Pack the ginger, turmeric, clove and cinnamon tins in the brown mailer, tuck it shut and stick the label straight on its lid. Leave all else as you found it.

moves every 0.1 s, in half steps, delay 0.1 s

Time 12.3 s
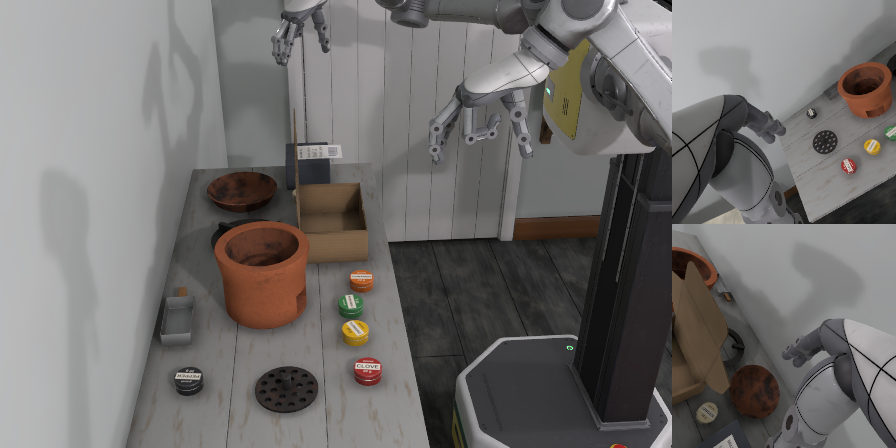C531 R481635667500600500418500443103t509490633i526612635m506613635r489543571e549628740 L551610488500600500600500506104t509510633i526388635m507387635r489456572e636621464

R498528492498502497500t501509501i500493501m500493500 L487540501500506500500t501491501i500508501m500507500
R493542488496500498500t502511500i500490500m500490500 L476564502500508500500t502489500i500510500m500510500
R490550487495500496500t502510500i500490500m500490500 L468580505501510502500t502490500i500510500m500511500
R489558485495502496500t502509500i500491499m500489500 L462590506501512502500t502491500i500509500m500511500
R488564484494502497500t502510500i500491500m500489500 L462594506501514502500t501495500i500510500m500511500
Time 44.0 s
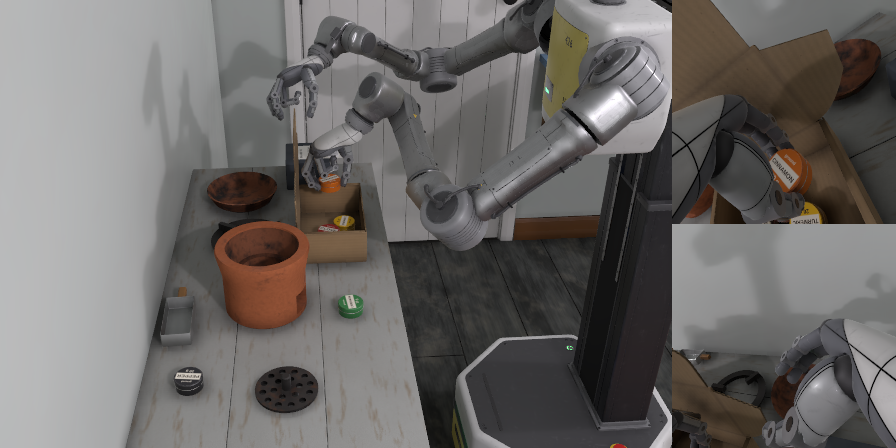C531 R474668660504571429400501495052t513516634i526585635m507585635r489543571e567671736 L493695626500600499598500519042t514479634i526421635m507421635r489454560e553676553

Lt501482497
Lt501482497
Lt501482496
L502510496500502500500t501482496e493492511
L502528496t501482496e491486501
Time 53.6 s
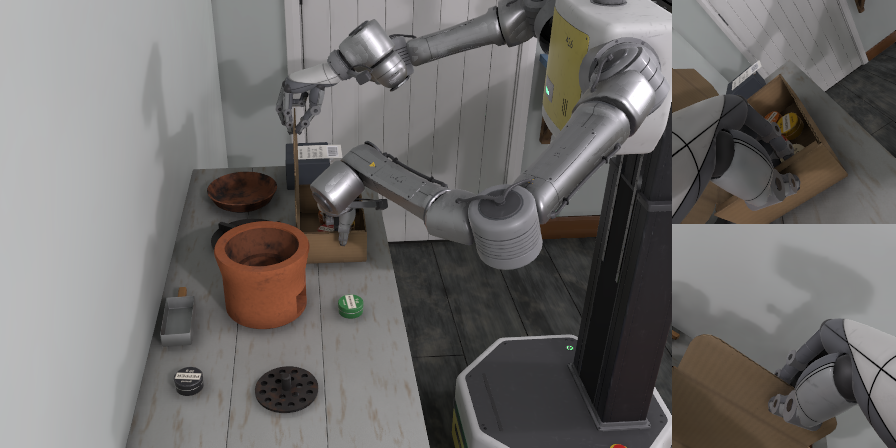C531 R476657614474596499404474496000t517542634i525556636m506557635r489544564e532649693 L501706585499599514504514401005t517461634i526440635m506439635r489456563e566648494

R509502499499502526500t501516494 Lt500485495
R512504497497500532500t501516494r500501498 Lt500485495r500498499
R515506498499500535500t501517494e518522538 Lt500485495
R518506499499500535500t500517494r500502499 Lt500485495
R518506499498500536500t500517494 Lt500485495
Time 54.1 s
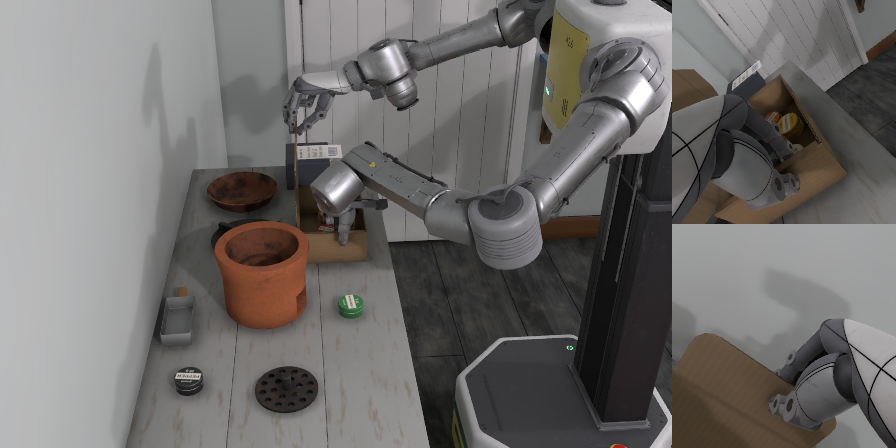C531 R478657615452587499413452497000t517542634i525556636m506557635r489546561e535653697 L501706585499599514504514401005t517461634i526440635m506440635r489453560e566648494

R520508498498500536500t500517494m500493496 Lt500485495
R520510498498500536500t500517494 Lt500485495
R520512498500500537500t500517494e521522532 Lt500485495
R521514500500500537500t500517494e520518530 Lt500485495
R521518500499500538500t500517494e520520530 Lt500485495
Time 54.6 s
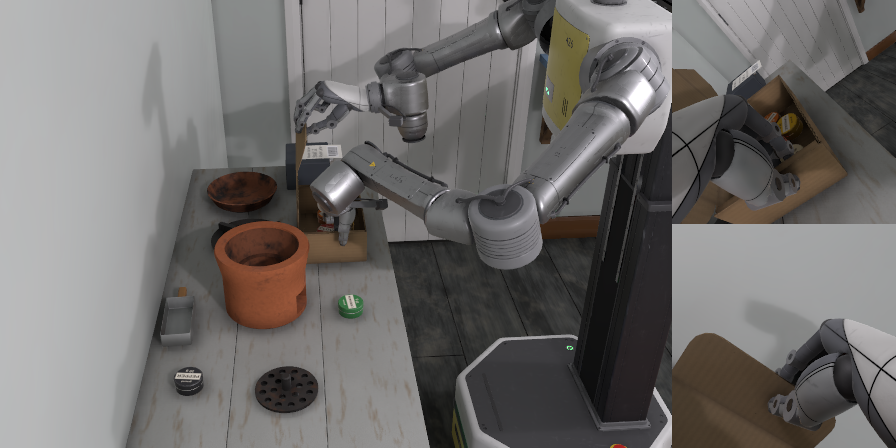C531 R482658615424565498435424497000t517541634i526557636m506557635r489547560e540661701 L501706585499599514504514401005t517461634i526440635m506440635r489453560e566648495

R519520501498500536500t500517494 Lt500485495
R519524501498500536500t500517494 Lt499485495
R521530500500500537500t500516494 Lt499485495
R521536500500500537500t499516494 Lt499485495
R516542500499500535500t499515495m500491496e516518512 Lt499485495
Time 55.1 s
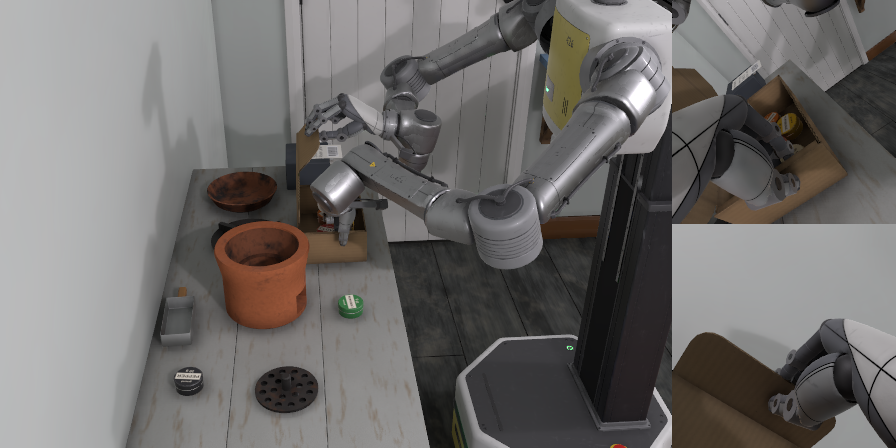C531 R487661615408540496460408499000t517543634i526557636m506558635r489547560e543666702 L501706585499599514504514401005t517461634i526440635m506440635r489453560e566648495

R511550498499500535500t499514495e513518506 L501500497t499485495
R504554500498500533500t499513495i497488495e513520499 Lt499485495
R499550498500500528500t499514495 Lt499485494m500507497
R496540498500502521500t499514495m499492496 Lt499485494
R496530498500502512500t499516494i498490496 Lt499485495
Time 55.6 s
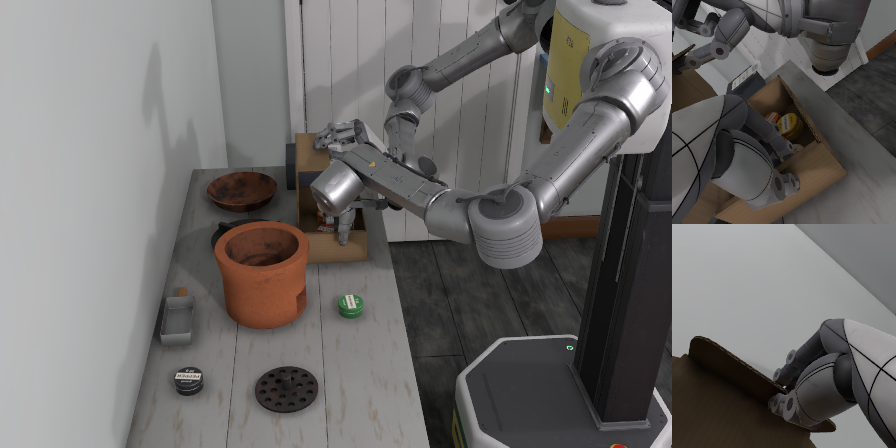C531 R490670615401509496491400500000t517542634i526557636m507557635r489547560e546672700 L501706585499599514504514401005t517461634i526440635m507440635r489453560e566648495

R497518499500500504500t499517494m499493497 Lt499485495
Rt499517494 Lt499485495
Rt499516494 Lt499485495
Rt499516494i497489496 Lt499485495
R499500498500502493500t499508497i498494498m499496498 Lt499492498i499504499m500504499
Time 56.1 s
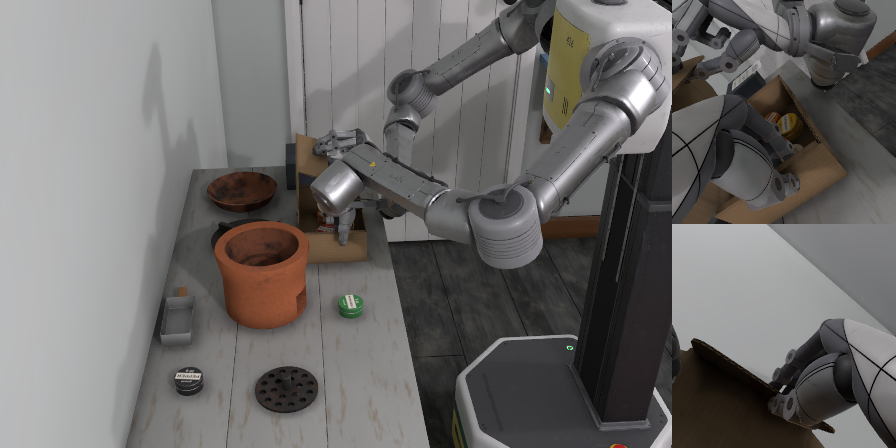C531 R489673615400502496498400500000t517542634i526557636m507558635r489547560e547673698 L501706585499599514504514401005t517461634i526440635m507440635r489453560e566648495

R499490498501502486500t500500501i500499500m500499500 Lt500500499i500501500m500501500
R499478498502500476500t500499500i500501500m500501500 Lt500501500i500499500m500499500
R499466498503500468500
R497458499501502465500t500499499i500501499m500501499e491476528 L502490496t500501500i500499500m500499500
R496456498502502464500i500501500m500501500 L502472496i500499500m500499500
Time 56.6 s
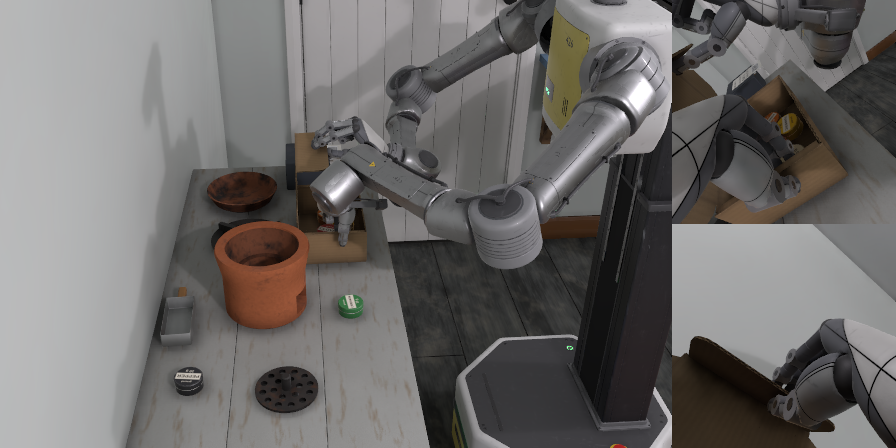C531 R489668615402521496479402499002t517541634i527559636m507559636r489547560e546672701 L501706585499599514504514401009t516463634i526438635m507438635r489453560e566648495

R508456498503500466500t499495500i500506500m500506500 L501456495502496499500t499504500i500494500m500494500
R529452497501500469500t499492500i499509500m500509500r500498505 L500450488504488495500t499508500i500490499m500489499r500502505
R541454499499500475500t498490500i499512500m500511500e498490508 L498454480508480491500t498510500i500489500m500488500r500503507
R542460497498502476500t498489500i499511500m500510500r500499506e497492502 L497464474511474487500t499507500m500493500r500503507
R523476503492502474500t499493500r500499506e502500508 L495470471513470486500r500501506
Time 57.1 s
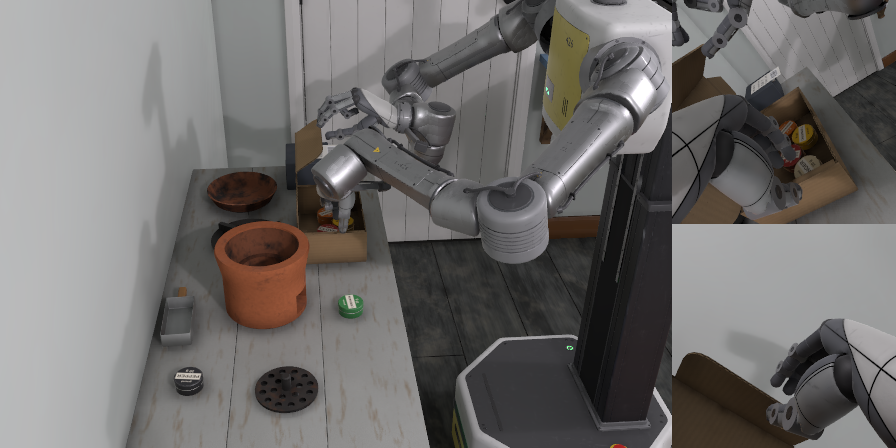C531 R495657615412548496452412499021t515532634i526570636m507570635r489545565e544668701 L501694583502598518516517403029t515471634i526427635m507427635r489456566e567643491

R496498516484504472500r500499505e512508525 L496470470514468485500
R473518541481502474500r500498504e523506560 L496470472514468485500r500500503
R457530566483494478500m499501500r500499502e537496603 L496472472513468486500
R450536582485488478500e548484631 L496472472513468486500
R452532588484484477500e557470638 L496470472513468486500
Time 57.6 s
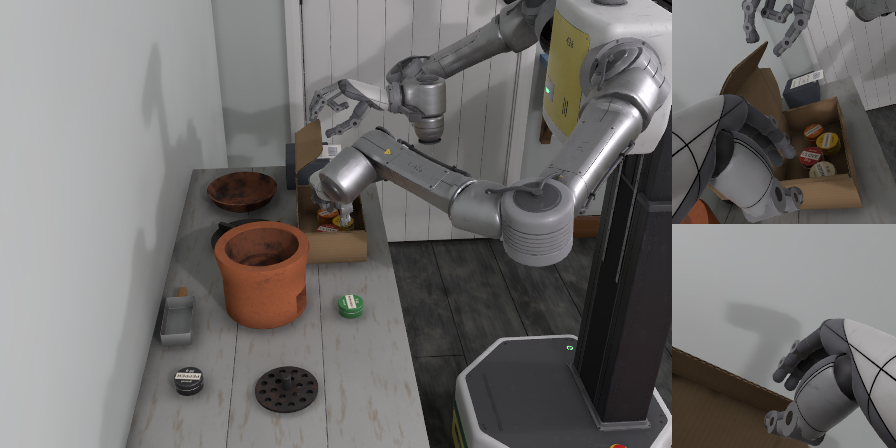C531 R490660625426566487433427509032t515526634i525575636m507575635r489543571e547668709 L499686576508595531546524415032t515474634i526426635m507426635r489457571e574640484

R460522579484482477500e556458629 L495472471513468486500
R472510560483482475500e550452610 L494474469514468485500
R485500541482484473500e538450586 L492476470514470485500
R498492524480484473500e531450570 L490476471513470486500
R505488516480486473500e528456556 L488478475512468484500
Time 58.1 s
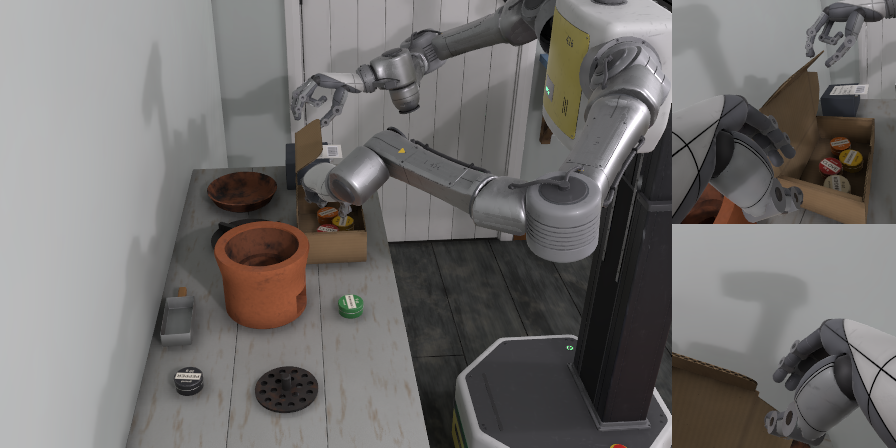C531 R483664642448578466416446507032t515526634i525575636m506575635r489543571e557658736 L497678570510589545572525435032t515474634i526426635m507426635r489457571e581635478

R505490513480488473500e526458549 L486478476512468484500
R499498519479490471500 L483482475513468486500
R490504527480490470500 L481484479513468486500
R482510536480490470500 L477486481512468484500
R474514543480488470500 L473488481512468484500
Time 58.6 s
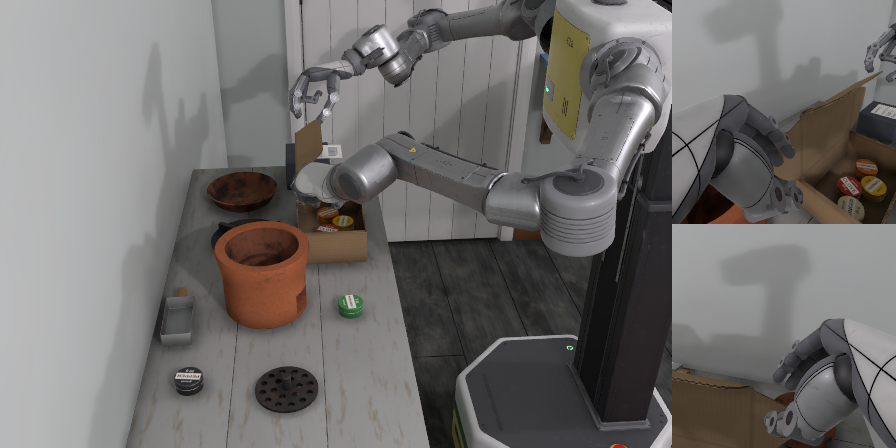C531 R482664648477579444403475505032t515526634i525575636m506575635r489543571e562645748 L491671564507581558592517465032t515474634i526426635m507426635r489457571e585630475

R470518548481488472500 L469490483513468486500e484504509
R468518549481488472500 L469492486514468485500e483508510
R474516543483490475500 L469494486513470486500
R480510533487494482500 L469494486512470484500
R488506519494496490500 L472494488511474487500
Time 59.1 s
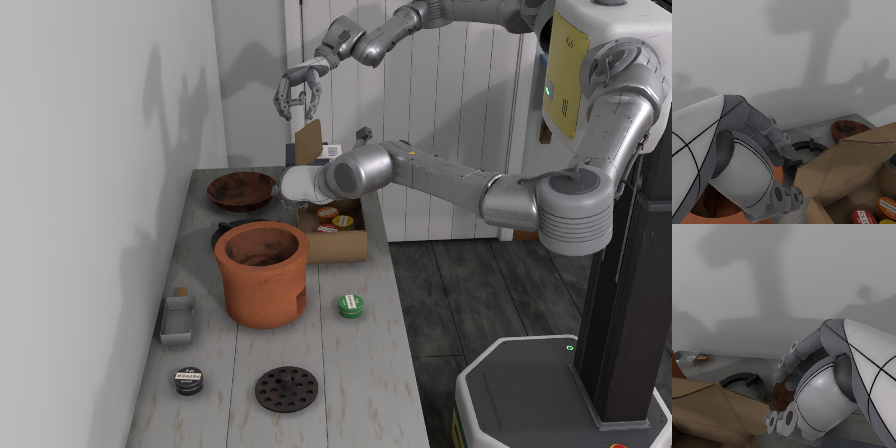C531 R476667658500572431400497497032t515526634i525575636m506575635r489543571e565632754 L483669562501574567599507491032t515474634i526426635m507426635r489457571e585630476

L481496490508480491500
R503500498 L490500494506486494500
hold
L501502497
hold
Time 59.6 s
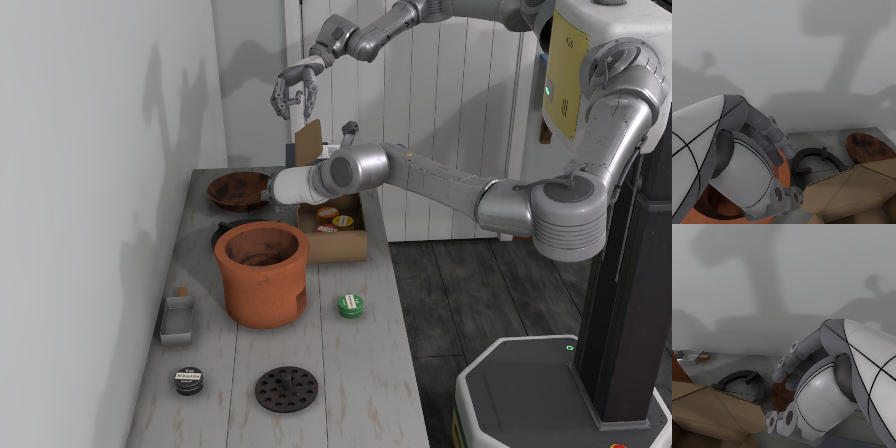C531 R475667660503571430400500496032t515526634i525575636m506575635r489543571e565629755 L479668561496570571600500505032t515474634i526426635m507426635r489457571e583634477

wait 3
R504502495
hold
R504502495
hold
hold
R504510486 L502514511
R504520475 L503530526
R503530468 L503542537499498503500
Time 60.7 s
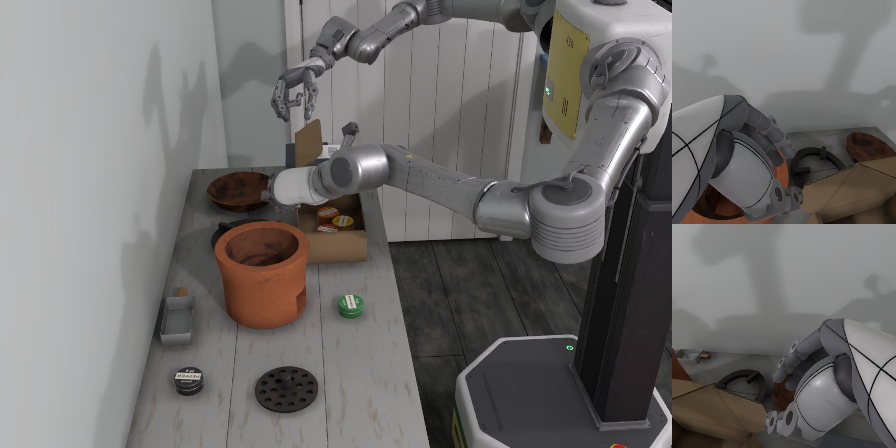C531 R475670658503571430400500496032t515526634i525575636m506575635r489543571e564631753 L479671564496570571600500505032t515474634i526426635m507426635r489457571e582637478

R502534464499498503500 L502544540
R503534461 L503542537
R503534461e490530483 L502536531501498502500
R502530464 L503524517
R502524471501498502500
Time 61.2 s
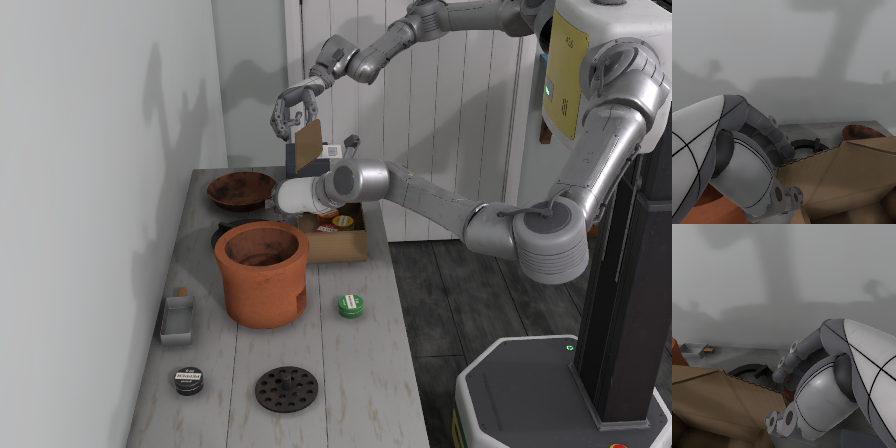C531 R474677650503571429400499495032t515526634i525575636m506575635r489543571e561639749 L479680573494571571600502506032t515474634i526426635m507426635r489457571e580647483

R504514484
R505506493
hold
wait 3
Rt501504500i500494499m500496500 Lt500497500i500504500m500503500
Rt501505500i500493499m500495500 Lt501496500i500505500m500505500
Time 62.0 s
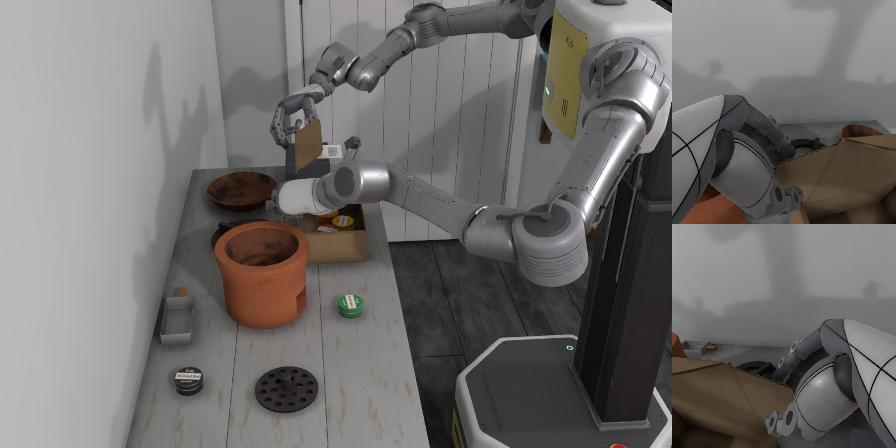C531 R475680647503571430400499494032t515526634i525575636m506575635r489543571e560643747 L479680573494571571600502507032t515474634i526426635m507426635r489457571e580649483

Rt501505500m500495500 Lt501496500i500506500
Rt501504500i500495500m500495500 Lt501496500i500506500m500505500
Rt501504500i500496500m500495500 Li500506500m500505500
Ri500496500m500495500 Lt500497500i500506500m500505500
Rt501504500i500496500m500495500 Lt500497500i500506500m500505500
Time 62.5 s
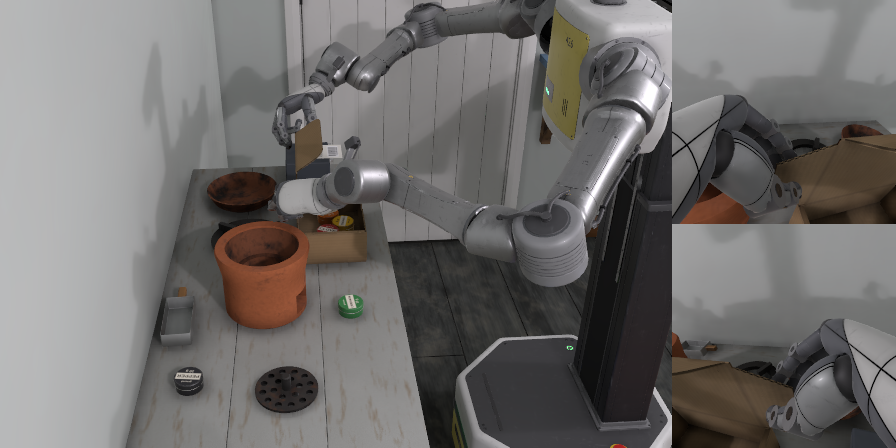C531 R475680647503571430400499494016t516533634i525565635m506567635r489543571e560643747 L479680573494571571600502507018t516468634i526435636m507434635r489457571e580649483

Rt501504500i500496500m500495500 Lt501497500i500506500m500505500
Rt501504500i500496500m500495500 Lt501496500i500506500m500505500
Rt501504500i500495500m500495500 Li500506500m500505500
Rt501504500i500496500m500495500 Lt501496500m500505500
Rt501504500i500495500m500495500 Lt501496500m500505500
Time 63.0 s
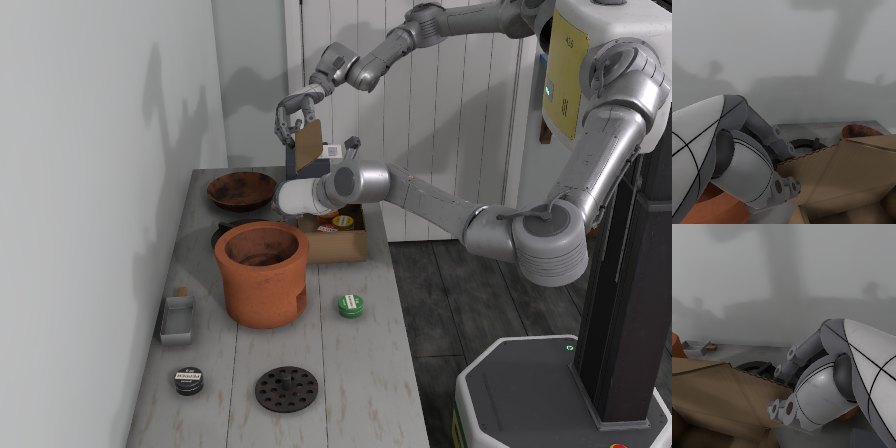C531 R475680647503571430400499494005t517538634i525560635m506560636r489543571e560643747 L479680573494571571600502507006t516463634i526442636m507440635r489457571e580649483

Rt501504500i500496500
Rt500502499i500499499m500498498 Lt500499500i499503499m499501499
Rt501508497i499497498m500496497r500500498 Lt500495498i498505498m499503498r500500499
Rt501513495i498495497m500494496r500500497 Lt501489496i498508497m499505497r500500497
Rt501514495r500500497 Lt501486495i498508497m500506497
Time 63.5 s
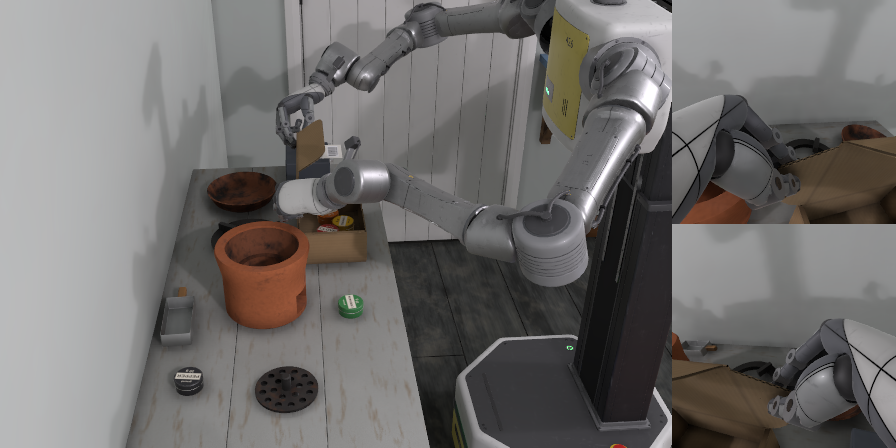C531 R475680647503571430400499494000t517540634i526557635m507557635r489543571e560643747 L479680573494571571600502507001t517461634i526445636m507444635r489457571e580649483

Rt501513495i499494498r500500497 Lt501487495r500500497
Rt501513496m499494497r500500497 Lt501487496r500500497
Rt501512496r500500497 Lt501487496i497508497r500500497
Rt501512496r500500497 Lt501487496r500500497
Rt501513496r500501497 Lt501487496r500499497
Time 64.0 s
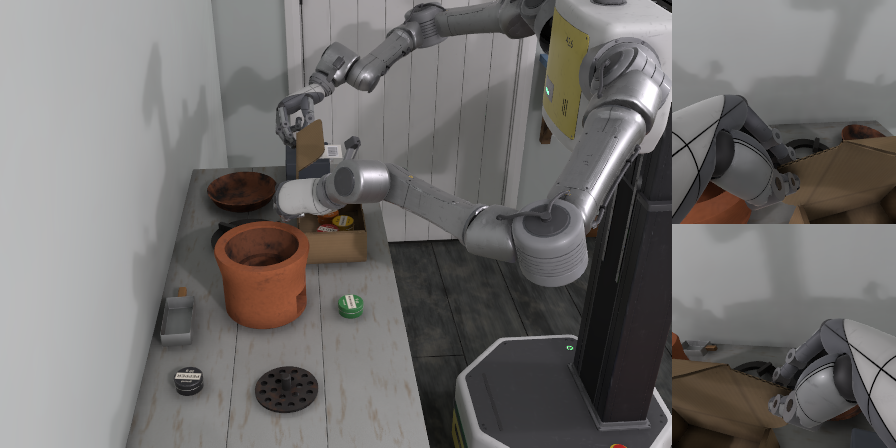C531 R475680647503571430400499494000t517542634i526556635m507557635r489543565e560643747 L479680573494571571600502507000t517460634i526446636m507445635r489457565e580649483

Rt501513496r500501497 Lt500487496r500499497
Rt501513496 Lt500487496r500499497
R505500497500504500500t501513495r500501498 L504502500500496500500t500487496
R510500497500512500500t501512495 L509502499500490500500t500487496r500499498
R514500496500520500500t501512495r500501499 L514502501500480500500t500488496
R520502495500528500500t501512496r500502499 L517502502500472500500t500488495r500498499
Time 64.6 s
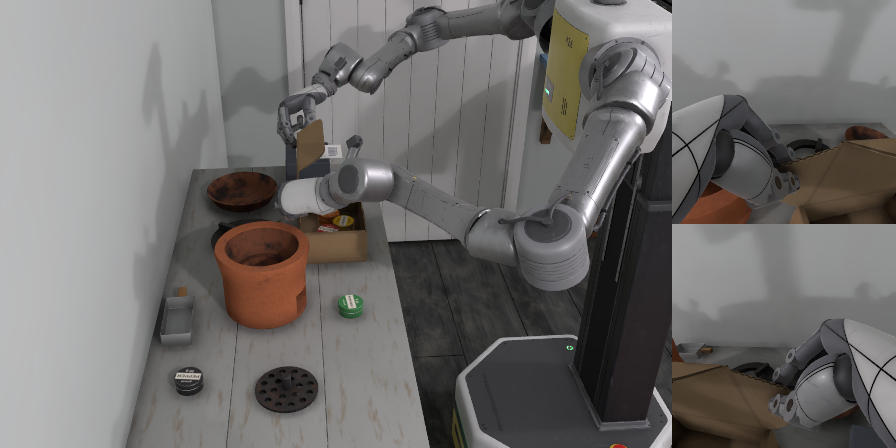C531 R475680647499571430400499500000t517542634i526556635m507557635r489545561e561645747 L480680573490571570599502512000t517460634i525446636m507445635r489455561e581651484

R521502492498534501500t501513496i498495498 L520502502503466501500t500487495
R523500491498538501500t501513496 L522502506503462501500t500487495
R522500490500540500500t501513496 L521502509501460502500t500488496i499507497
R523502487500540500500t501512496m499492497 L520502511501462502500t500488496e486558552
R521502484498538501500t501512496m499492496 L519502512503462501500t500488496i498506498m499507497
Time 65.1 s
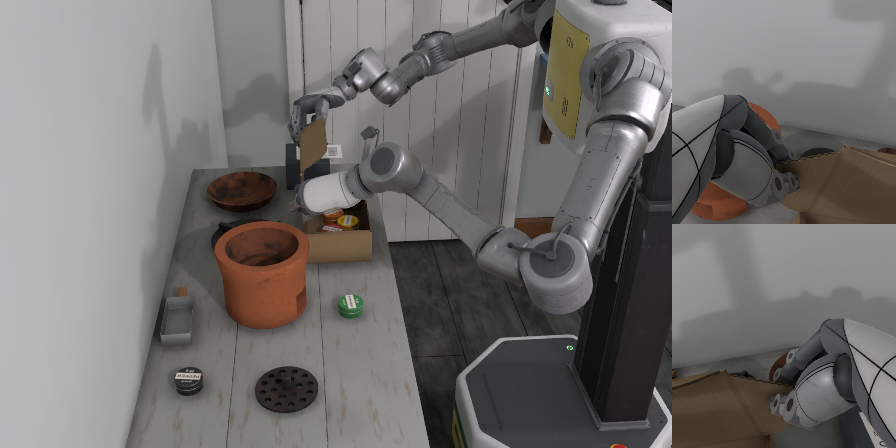C531 R480680647474571434407499536000t517542634i525556635m507558636r489547560e566664740 L484680574465570562588502547000t517460633i526447635m508444635r489453560e586670492

R521500481498538501500t501512496e500542463 L518502515503462501500t500488496
R521502481500538500500t500511496m500491496 L518502520502462499500t499488496
R520502479500538500500t500511496 L518502520502462499500t499489496i498508497
R517502478500538500500t500511496m500493497 L515504519502462499500t499489496
R516502477500538500500t500511496 L514504520500462500500t499489496e457534581
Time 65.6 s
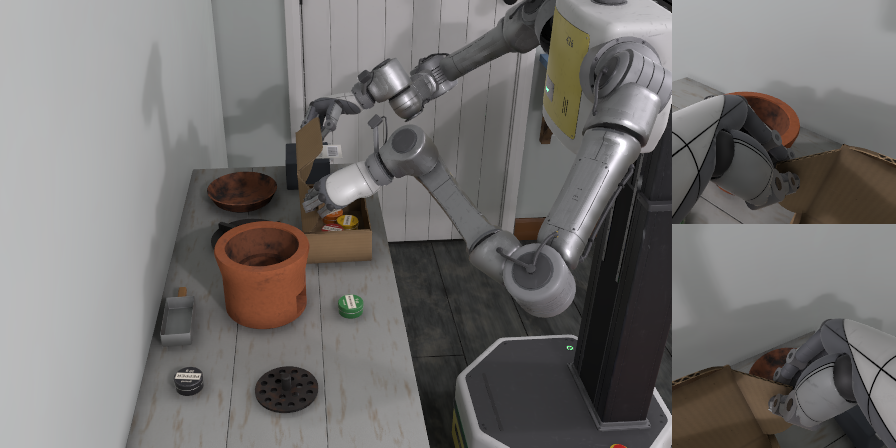C531 R483680645454570445423499563000t517542634i525557635m507557635r489547560e564673730 L487680576447570549569501572000t517459633i526446636m508444635r489453560e584680503

R513502479500532500500t500512496 L511504519500468500500t499488496i498507497e457524573
R511504482500524500500t500512496i499493497 L509504516500476500500t499488496
R508502486500516500500t500511496e497508483 L506504510500484500500t499488496
Rt500511496 Lt499489496
Rt500512495 Lt499489496
